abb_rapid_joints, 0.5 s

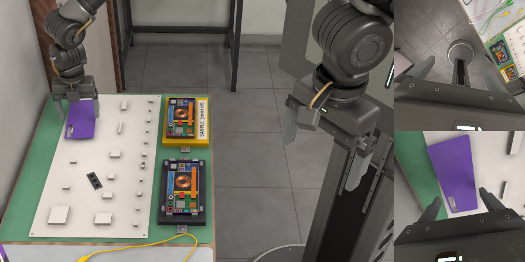R joints 72 69 -112 69 -51 7 37, 404 -654 42, 0 0 -100, -83 56 0, 91. L joints 129 21 -93 130 -74 34 -157, 368 120 445, 0 0 -100, 0 -100 0, 110. Torso joints 866. Base. Camera 840 398 957, -48 -57 -67, -77 63 1
T_ROB_R: MoveAbsJ [72.5,69.3,-112.4,68.8,-51.3,7.0,37.3], vmax, fine, tool0;
T_ROB_R: g_MoveTo 90.7;
T_ROB_L: MoveAbsJ [128.6,21.0,-93.0,129.5,-73.8,34.5,-157.4], vmax, fine, tool0;
T_ROB_L: g_MoveTo 110.0;
Set_torso [866.1];
Set_base [0.0,0.0,0.0];

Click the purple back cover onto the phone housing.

T_ROB_R: MoveAbsJ [69.5,67.4,-112.2,66.4,-48.8,7.7,37.7], vmax, fine, tool0;
Set_base [0.1,0.0,0.0];
